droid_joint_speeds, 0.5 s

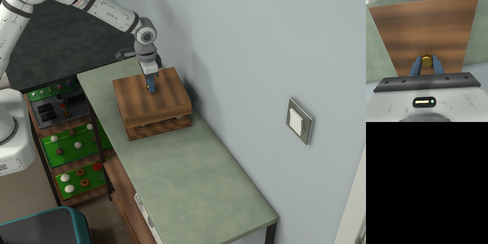R joints 0 33 101 0 46 2, 602 -1 139, 0 0 -100, 4 100 0, 29. Torso joints 544. Base. Camera 319 -1281 1186, 22 70 -68, 94 -33 -4

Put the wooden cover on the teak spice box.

[0.00, 0.12, 0.03, 0.00, -0.15, 0.00, 0.85, 0.000, 0.000, 0.000, 0.000]
